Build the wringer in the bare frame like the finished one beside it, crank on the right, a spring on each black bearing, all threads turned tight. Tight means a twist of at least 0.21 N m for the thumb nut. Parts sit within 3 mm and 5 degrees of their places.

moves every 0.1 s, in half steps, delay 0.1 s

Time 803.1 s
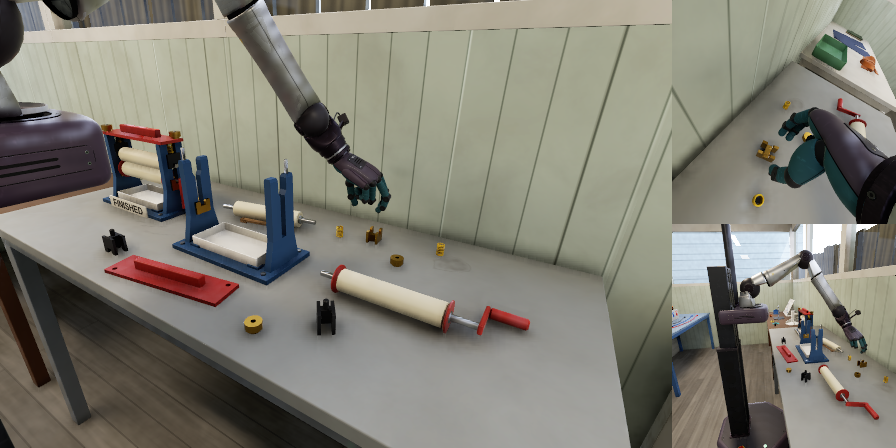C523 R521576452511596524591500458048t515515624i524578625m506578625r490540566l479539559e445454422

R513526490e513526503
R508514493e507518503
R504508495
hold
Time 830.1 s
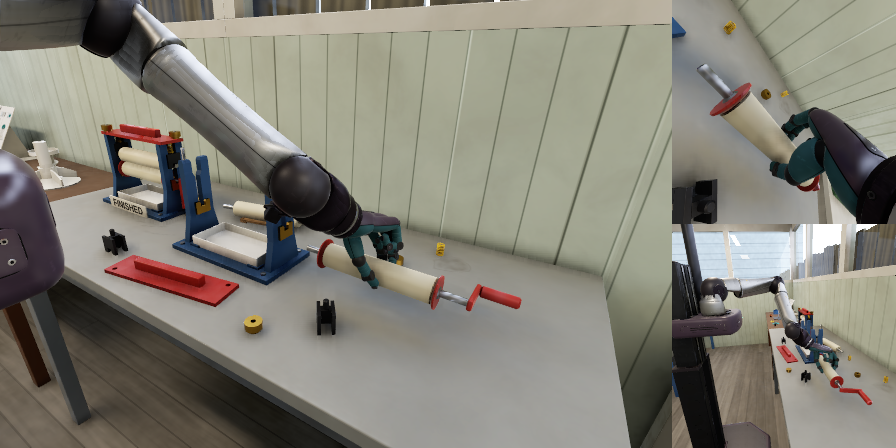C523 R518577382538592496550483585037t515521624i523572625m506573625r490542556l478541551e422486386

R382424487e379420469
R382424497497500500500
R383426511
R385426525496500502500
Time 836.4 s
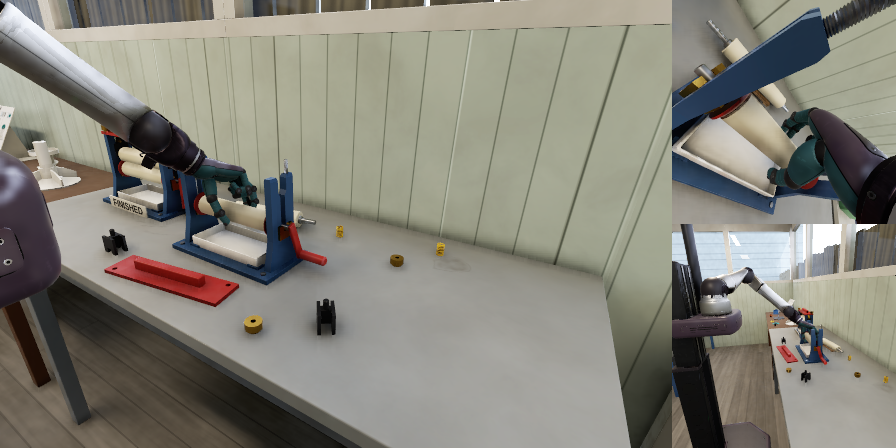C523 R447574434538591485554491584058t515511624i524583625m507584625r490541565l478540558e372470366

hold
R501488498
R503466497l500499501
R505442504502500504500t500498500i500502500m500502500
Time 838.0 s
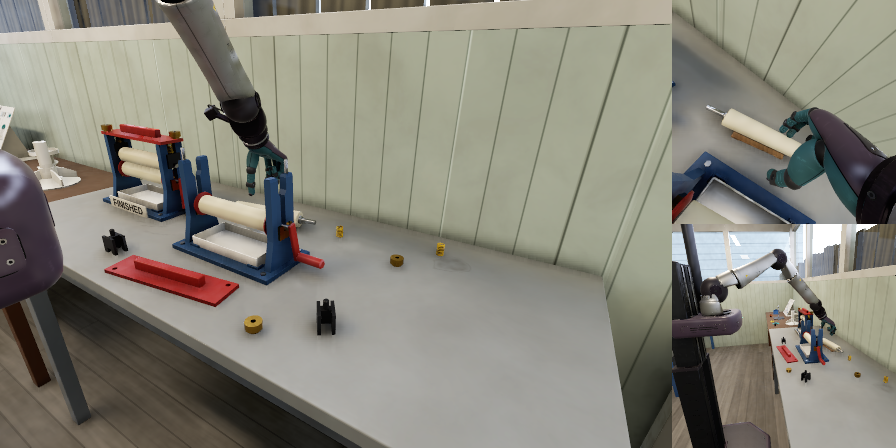C523 R454570468484599500541507591062t515509624i524585625m507586625r490541566l478539560e440454378

R527546555510494532500
R522538536508496522500
R514528521506498515500
R507518511
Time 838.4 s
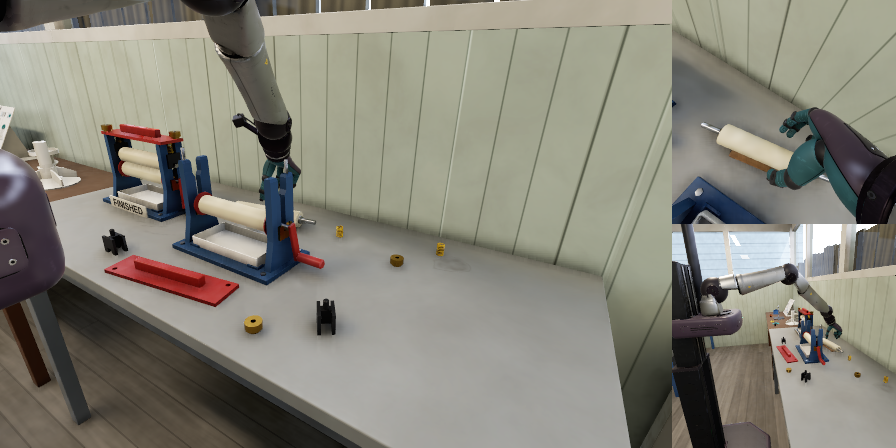C523 R458577477468595504537508593062t515509624i524585625m507586625r490541566l478539560e461473377

R503510505501500506500
R500506503
R500502500500500503500
R500502497
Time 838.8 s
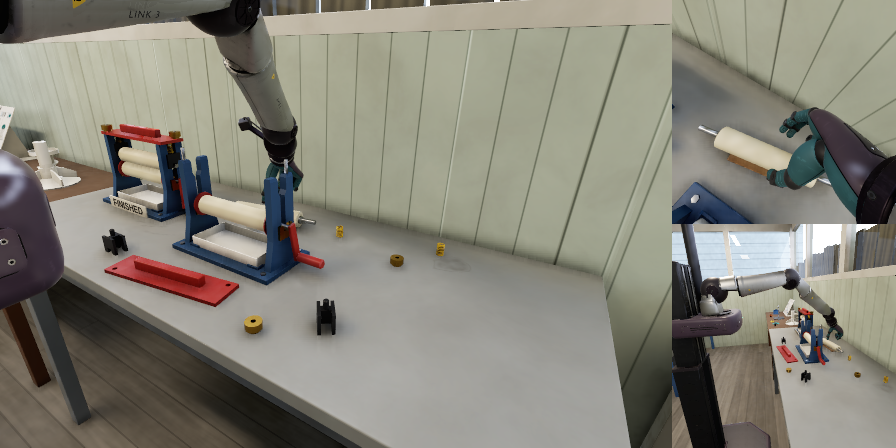C523 R459579479465594505537509593062t515509624i524585625m507586625r490541566l478539560e464479376

hold
hold
hold
R494512498
R490528497t500501500i499499500
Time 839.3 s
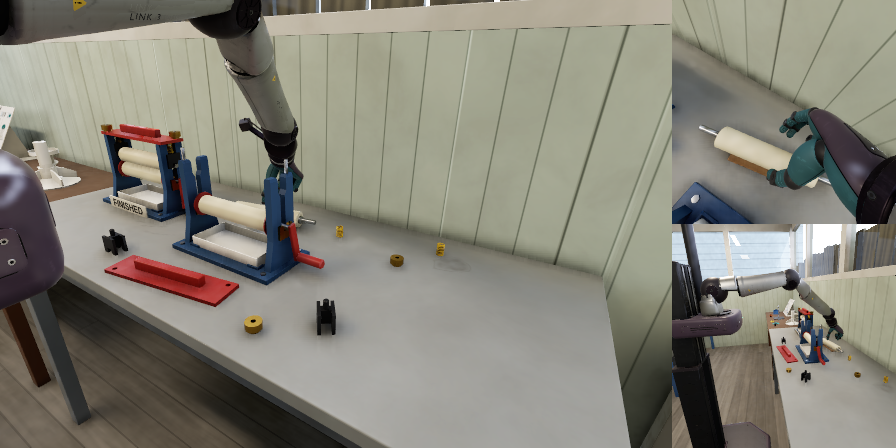C523 R459580479465593505537509593062t515509624i524585625m507586625r490541566l478539560e464480376

R484544497t500507500i499496500m500497500l501500499
R481548498t500503500i500497500m500496500l501500500
R480548499t500509499i500495500m500495499r500500499l500501499
R482542501t500499500i500499500m500499500r500500501l500501500
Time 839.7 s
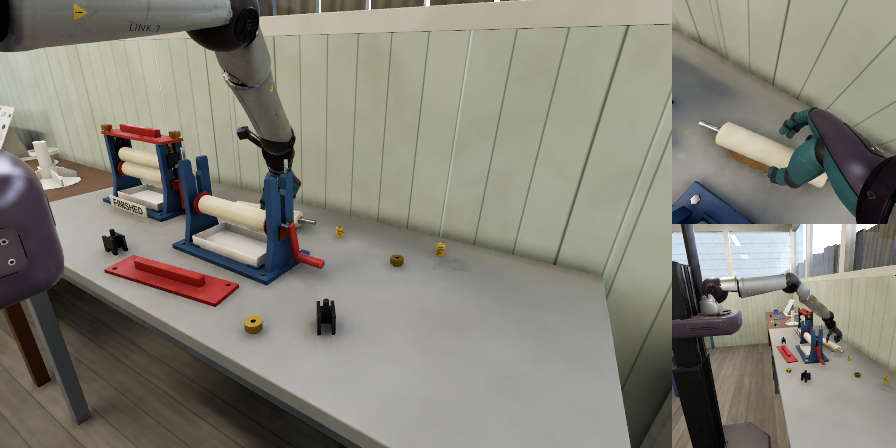C523 R456586479465593505536509593055t515513624i523582625m507583625r490541566l479539559e463484377

R488530498r500500501
Rl500500501
Ri500501500
hold
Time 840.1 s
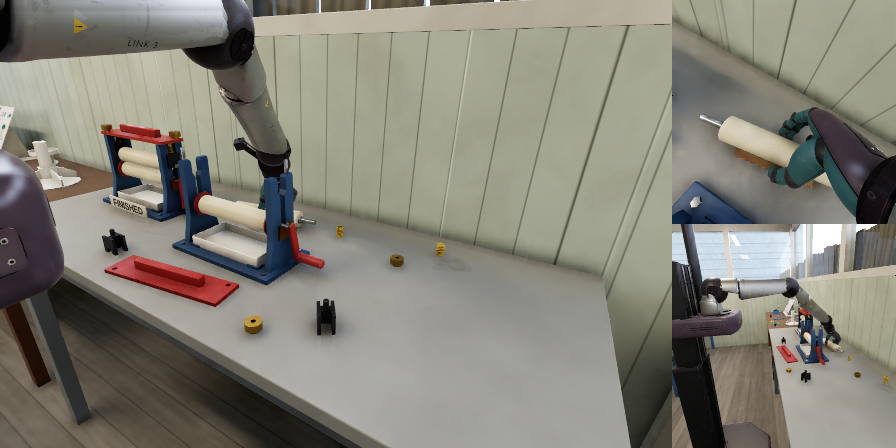C523 R454591479465593505536509593054t515513624i523581625m507582625r490541566l479540560e461489378

Rt500505500i500495500m500495500
hold
R500498497t500505500i500495500m500495500
Rt500504500i500495500m500495500
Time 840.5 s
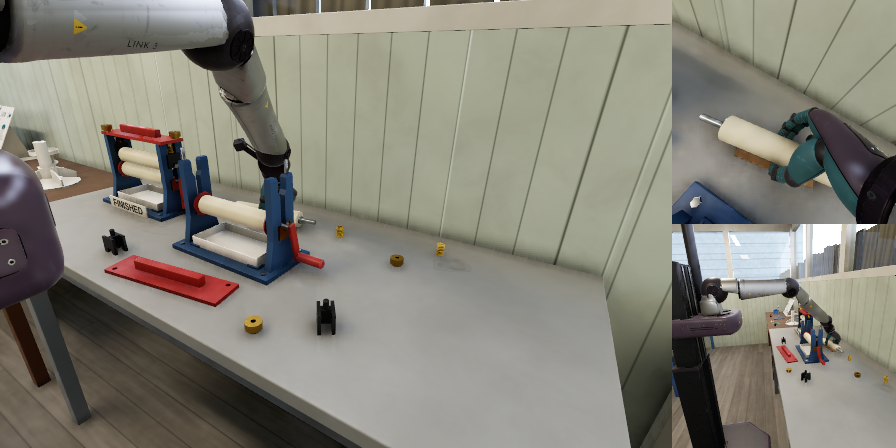C523 R454591479465593505537509593046t515516624i523577625m507578625r490541566l478539560e461489378

Rt500504500i500495500m500495500
Rt500504500i501500500m500495500
Rt500505499i500498500m500498499r500500499l501500499
Rt501517497i499492499m499493498r500500497l501500498
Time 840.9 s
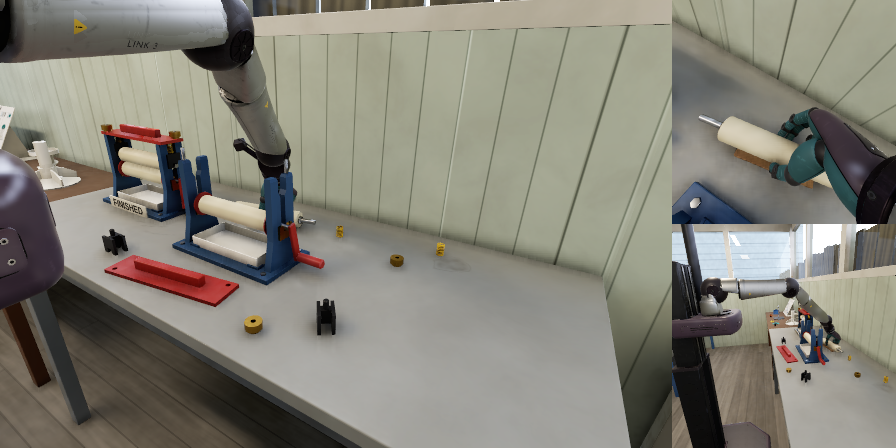C523 R454591479465593505537509593041t515519625i524575625m507574626r490541566l478539560e461489378

Rt502527493i498486497m499487496l501500497
Rt502528492i498485497m499486495r500500497
Rt503530491i498483496m500484495r500500497l500500497
Rr500500497
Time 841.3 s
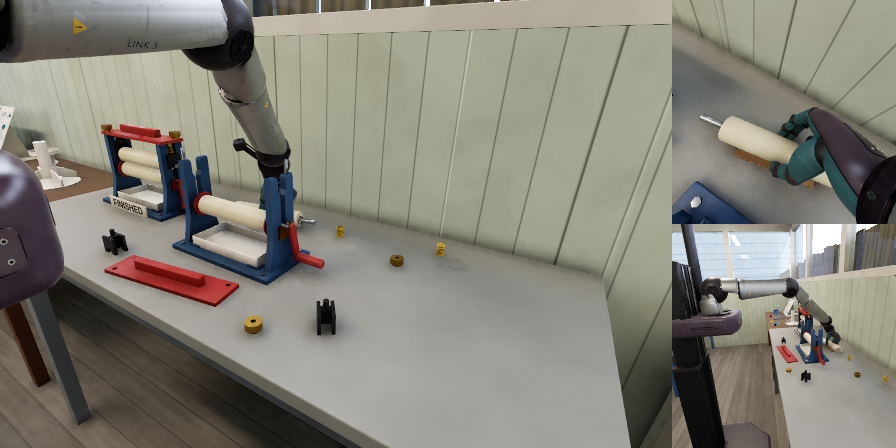C523 R454591479465593505536509593038t515521624i523573625m506573625r490540563l479539557e461489378

Ri499484496r500500497l500500498
Rr500500497l501501498
hold
Rr500501497l500501498
hold
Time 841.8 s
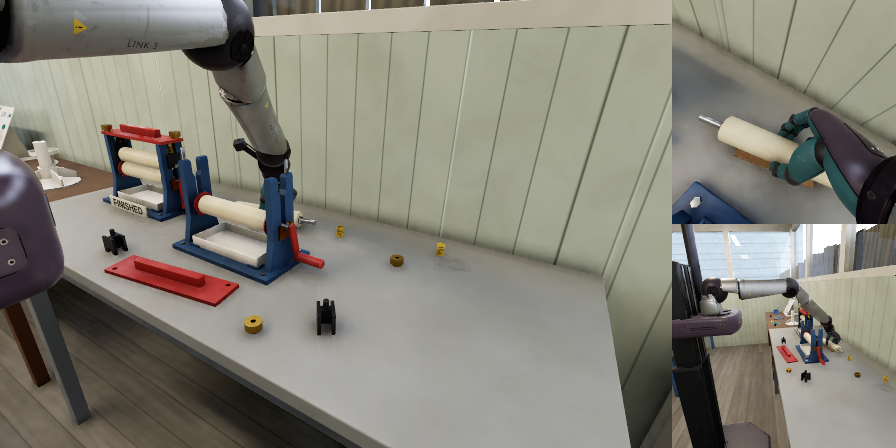C523 R454591479465593505537509593038t515520624i524573625m507573625r490540559l479540553e461489378

R500484497
R501460496r499501499l500501499
R501428486e516434490
R504398470
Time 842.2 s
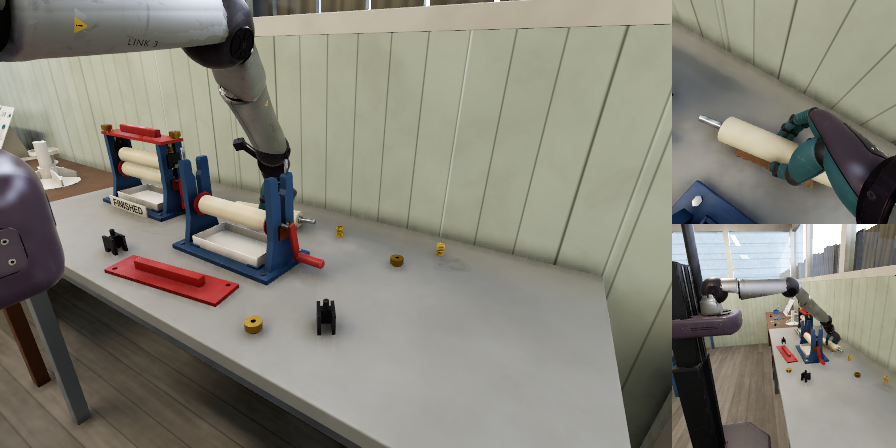C523 R454590479465593505536509593038t515521624i524573625m507573625r490541557l478541552e461488378

R506380448504502498500r500501499l500500499
R505374430
R504374416508504496500
R500376408512506494500
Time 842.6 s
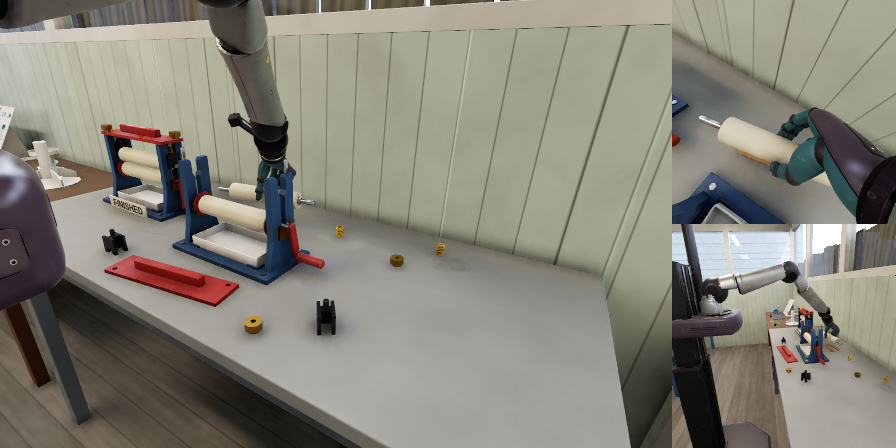C523 R454574473466594507537507593037t515521624i524573625m507573625r490542556l478542551e464468374

R496376407516508493500
R496374407520510491500
R493374407522512489500
R490376404524514489500
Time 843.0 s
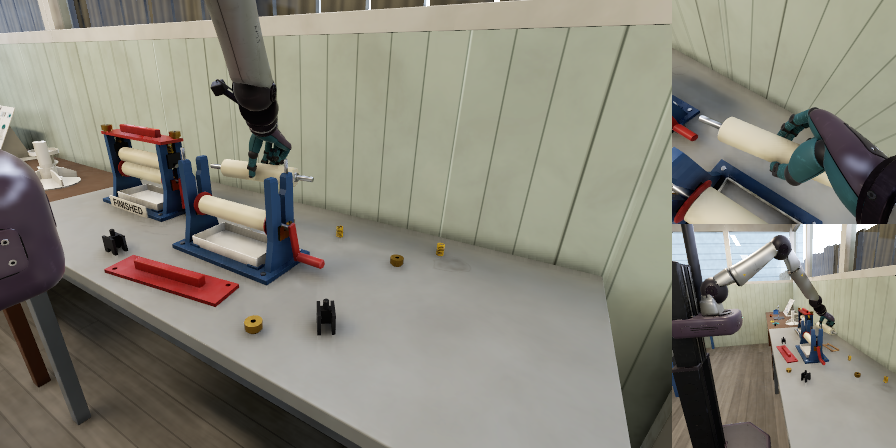C523 R454554459470594516541498591037t515520624i524573625m507573625r490542556l478542551e461443364

R478388400526514487500
R464410391527514489500
R457452398523512490500
R463504419516508493500
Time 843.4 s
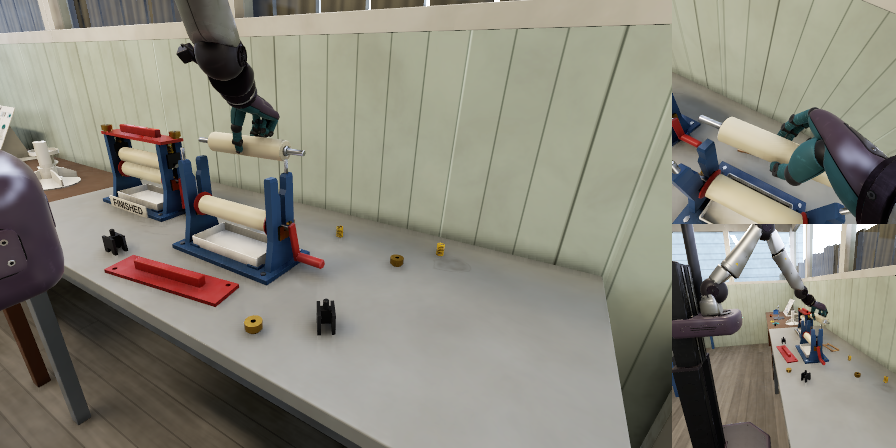C523 R451536445478592531547482586037t515520624i524573625m507573625r490542556l478542551e447423352

R473542447509506495500
R487556471
R494548488
R498532493
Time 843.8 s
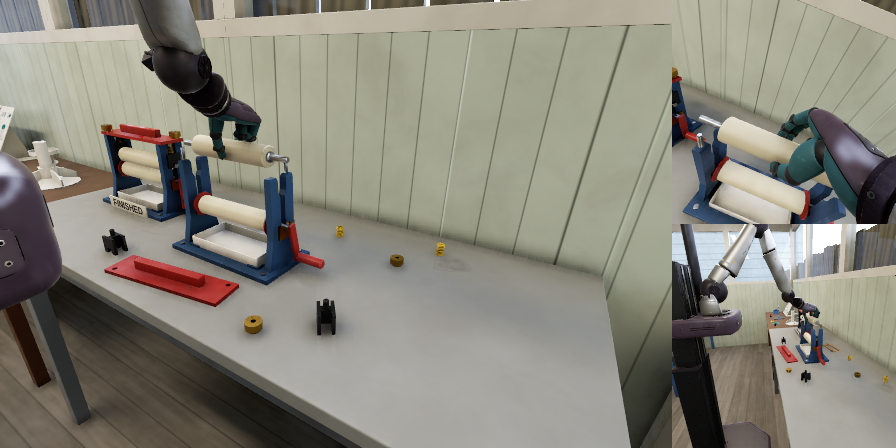C523 R446540435482591539550474583037t515520624i524572625m507573625r490542556l478542551e441422353

R499518494
R501510496
hold
hold
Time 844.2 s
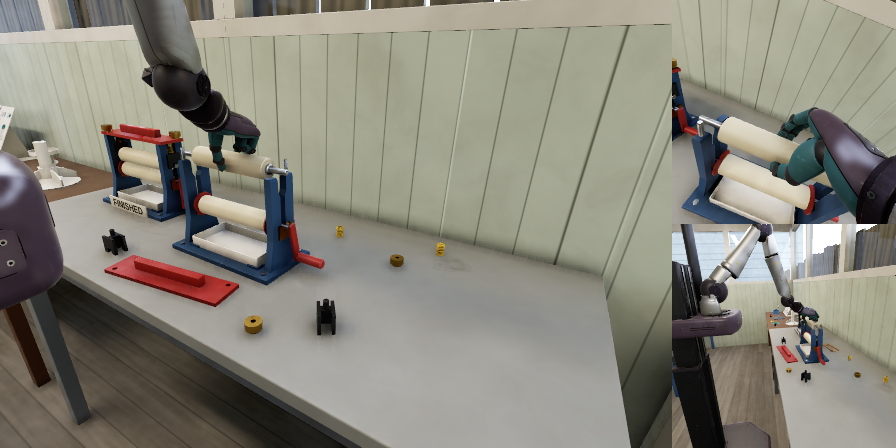C523 R446545434483591539550474583037t515520624i524572625m507573625r490542556l478542551e441425356

hold
hold
R500508497
R501520498501500498500
R501532498t504531491r500501500
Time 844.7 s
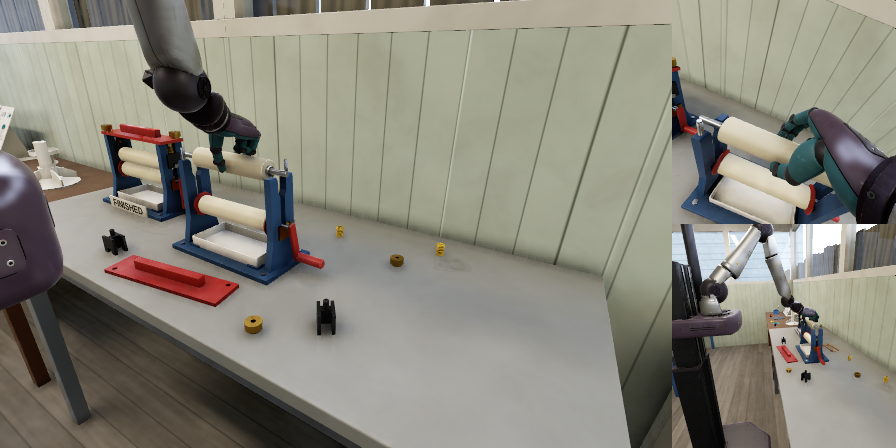C523 R446545434483591539550474583037t515520624i524572625m507573625r490542556l478542551e441426356

R501538498
R500544497
R501548496500502500500
R501546496
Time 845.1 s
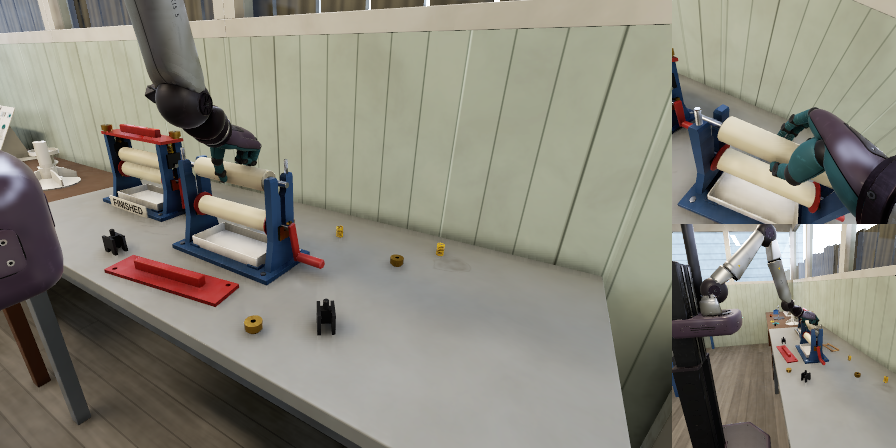C523 R446552435483591539550474583037t515520625i524572625m507573625r490543556l478542551e442430361

R501542496
R500536497
R500532497
R500520497
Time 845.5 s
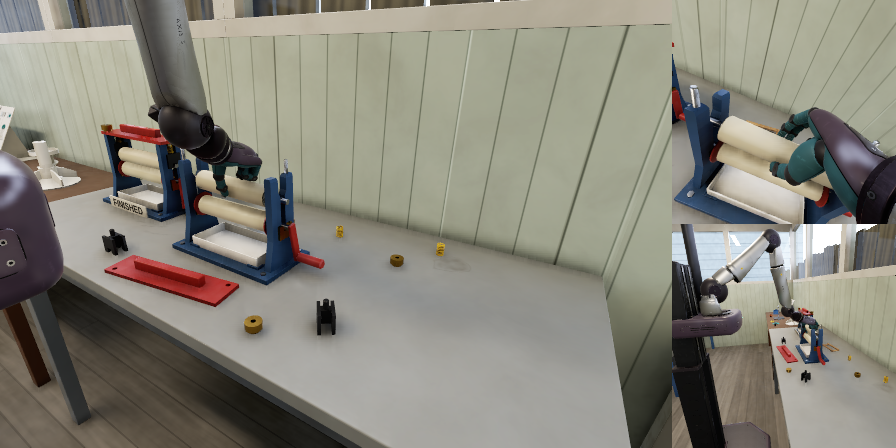C523 R446559434484591539551474582037t515520625i524572625m507573625r490543556l478542551e443436366

hold
hold
hold
R501498498t503524494i498489498m499489497
Rt501508499i499496500m500496499
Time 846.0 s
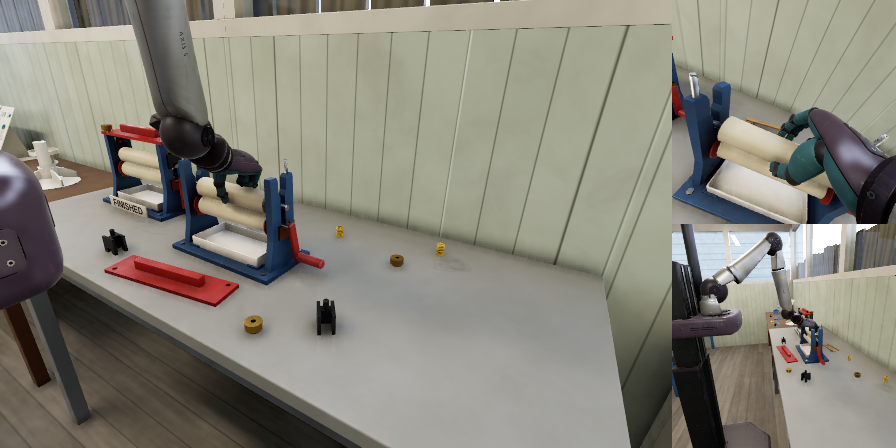C523 R446562434484591539550474582037t515520625i524572625m507573625r490543556l478542551e444439368

Rt500499500i500501500m500501500
Rt500497500i501503500m500503500
R501498496t500496500i500505500m500505500
Rt500489499i500511499m500511499r500498503l501499504
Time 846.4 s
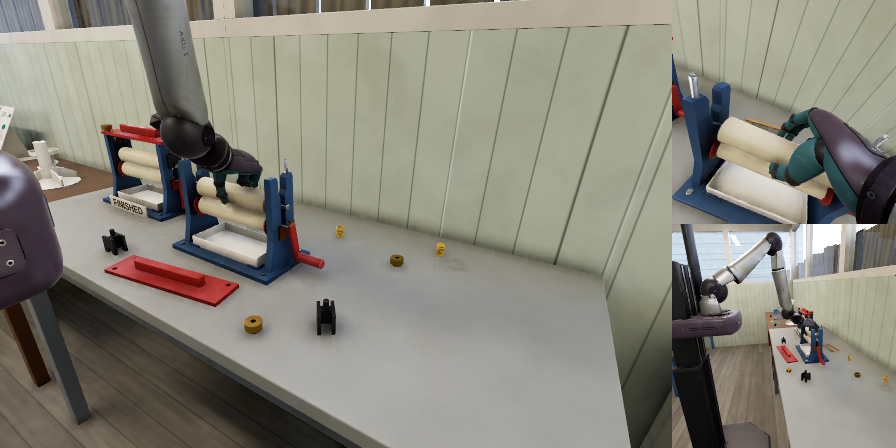C523 R446562435484591539551474582043t515517625i524575625m507575626r490543556l478542551e444439368

Rt500492500i500507500m500508500r500499503l500499503
Rt500496500i500504500m500504500r500498506l501498505
Rr500499504l500499503
R500494497t500501500l500500503
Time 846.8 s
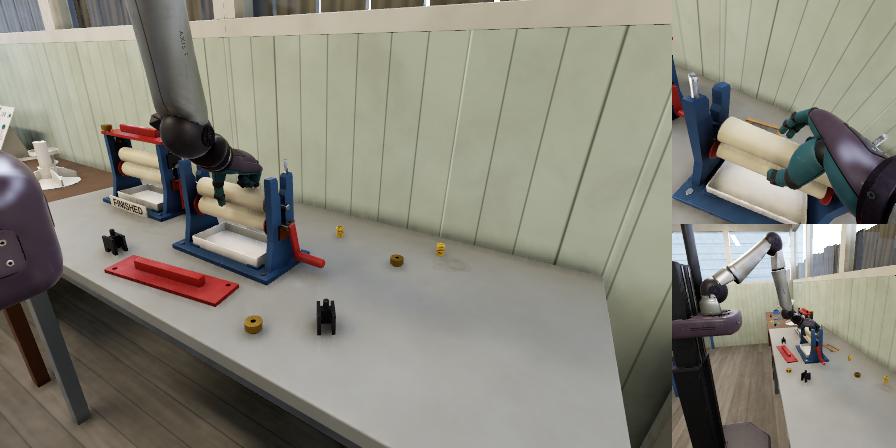C523 R446562434484591539551474582060t515509625i524583625m507584626r490541561l478540555e444439368

R500476497r500500502l500500503
R499456494r500500502l501500502
R498440480501498506500r500500502
R496436461501498511500r500500502l501500501
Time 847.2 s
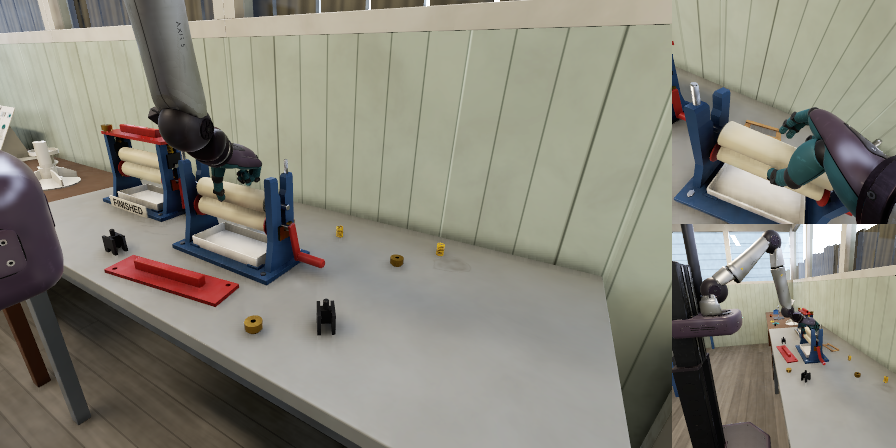C523 R446558434483591539551474582059t515510624i524583625m507584626r490541564l478540558e443437366

R494450428502496520500
R488472403503496528500
R486490396502494530500r500499501
R486496406503494528500e559494465
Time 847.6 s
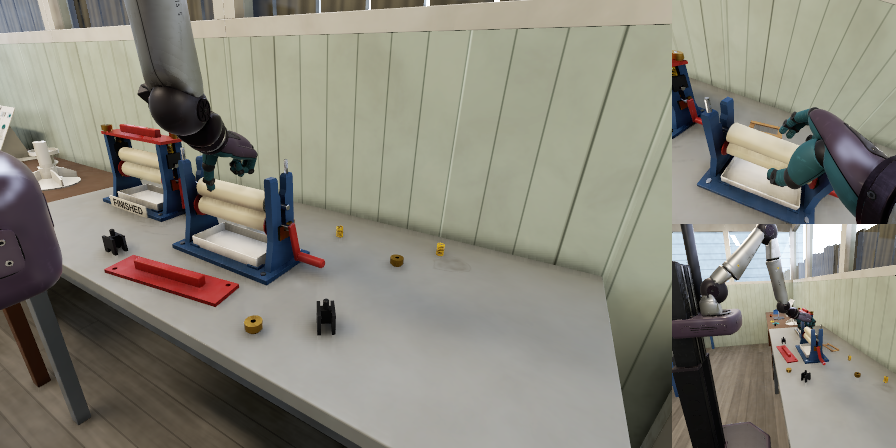C523 R444551423473588540552478583059t515510625i524583625m507584626r490541565l479539559e448429357

R488498429502496523500
R490500448502498517500
R495500465500498510500
R496500476499498507500
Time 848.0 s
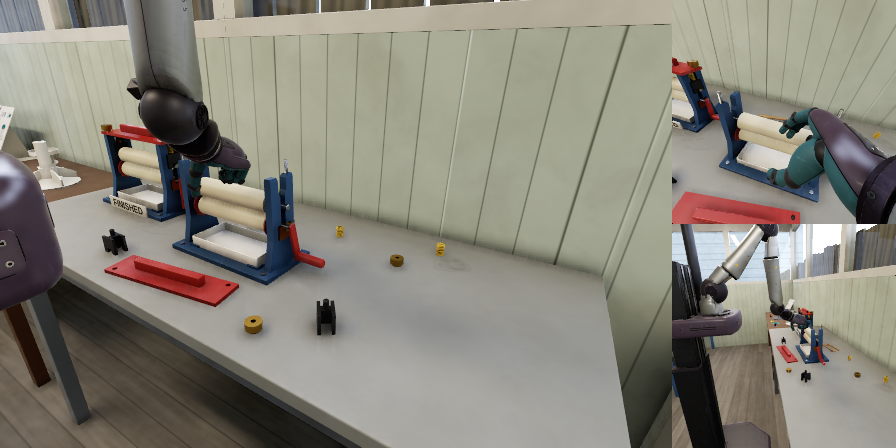C523 R442551412462583540552484584059t515510625i524583625m507584626r490540566l479539559e456428353

R500500484
R499500489
hold
hold
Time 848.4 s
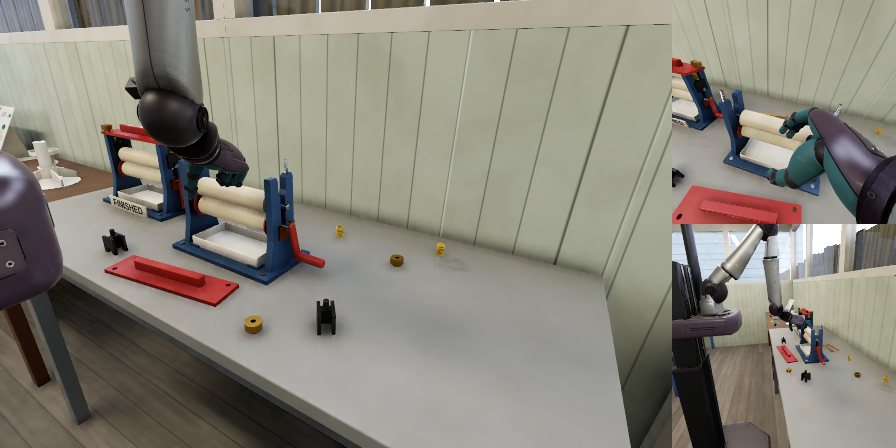C523 R441551410460583539552485584059t515510625i524583625m507584626r490540566l479539559e458428352

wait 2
Ri499501500m500499499
Rt500495501i498507501m499488496
Rt500487501i495512501m498470480
Rt500482499i494517499m499465463
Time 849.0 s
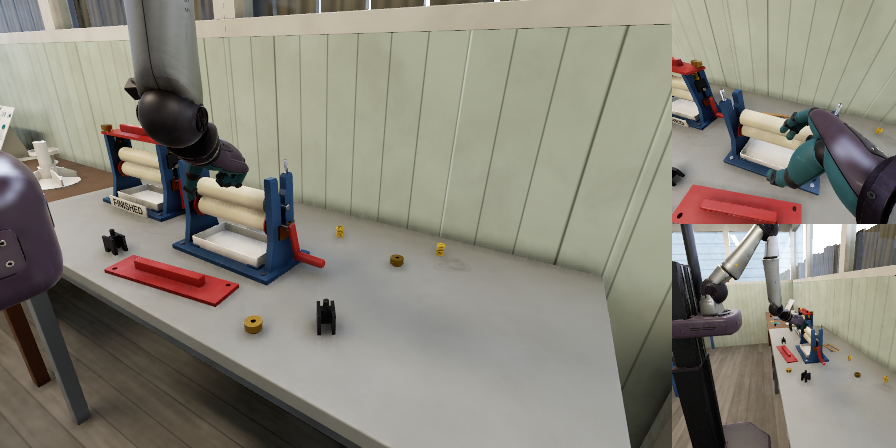C523 R441551410460583539552485584060t515507625i522588626m506575622r490540566l479539559e458428352

Rt500484497i494515497m501475460
hold
hold
Rm500500494
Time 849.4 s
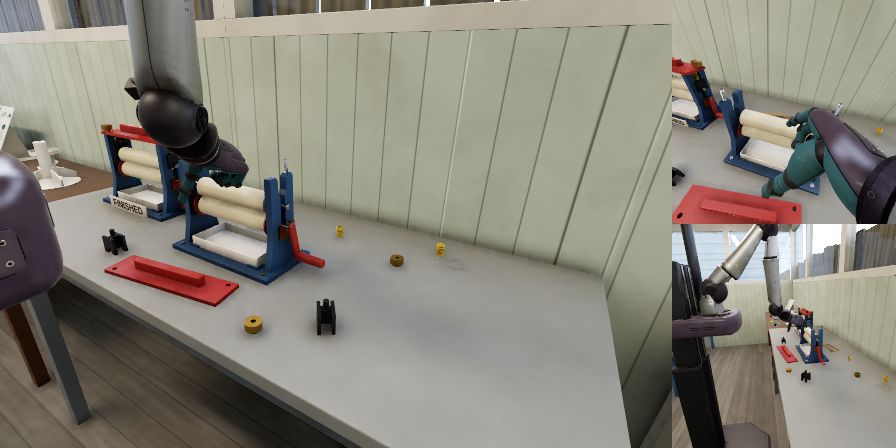C523 R441551410460583539552485584071t515489623i516605624m506543579r490540566l479539559e458428352

hold
hold
R479510504502500504500t500508502i499492502
R458524510501498508500t500518502i499482502
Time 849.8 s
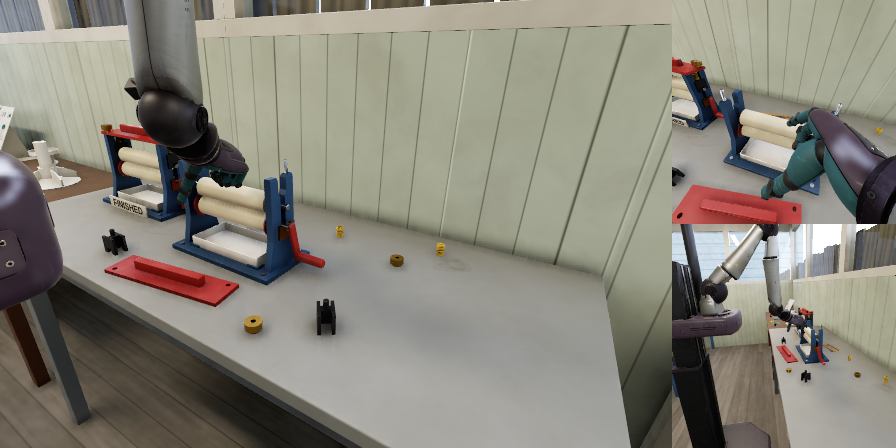C523 R441551410460583539552485584072t515488623i515606624m506543575r490540566l479539559e458428352

R428540519501498514500i500483501
R407552525502498517500t500512500i500488500
R392562528502498520500t500510500i500489500
R386566529502496520500t500505500i500495500
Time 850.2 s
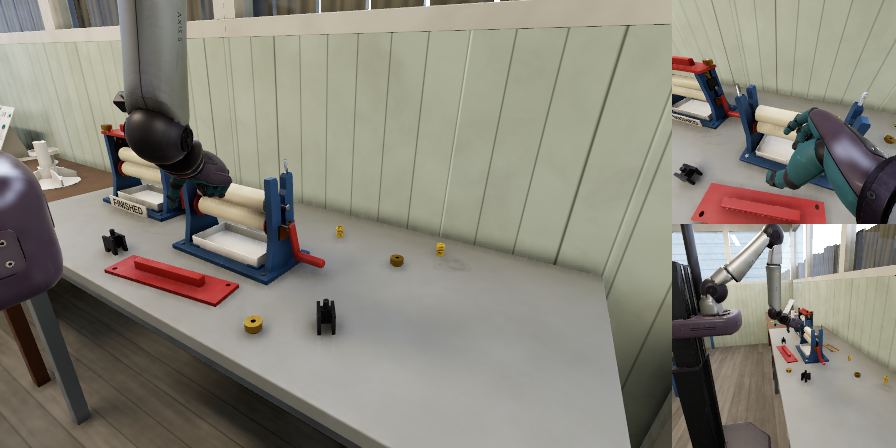C523 R432556413455580540552488584045t515506625i515587625m506543575r490540566l479539559e458435359

R385566531502496520500t500504500i500495500
R385566531502496520500t500503500
R384566529501498521500
R386566529501498521500t500503500i500499500
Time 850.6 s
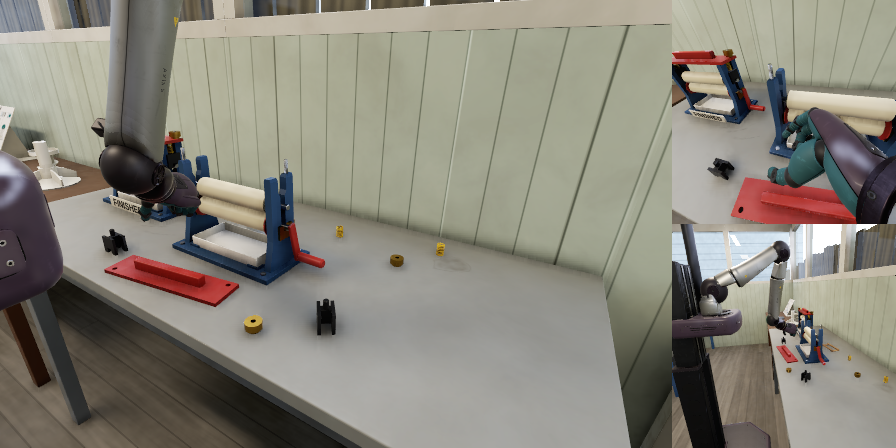C523 R411568419444573539551493586034t515513625i515579625m506543575r490540566l479539559e454449371

R393562527502498520500i500496500m500500499
R407554523502498517500t501508499i501490499m500500497r500501498l500500498
R429542517503498513500t500501500i500501500m501500500r500501500l500499500
R449528513501498508500i500504500m500500501
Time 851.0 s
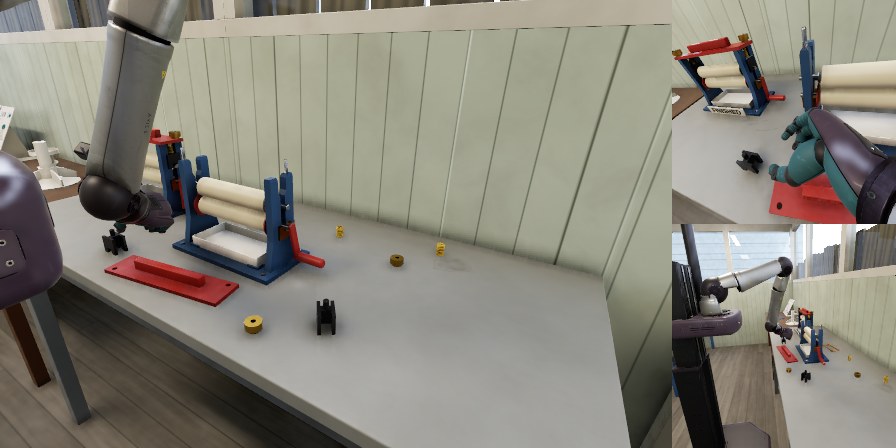C523 R394578424436567539551498586025t515518624i515573625m506543573r490540565l479539558e449464379

R468518508r500500501l500500501
R479510504500500503500i500501500
R487506500500500503500
R493502499
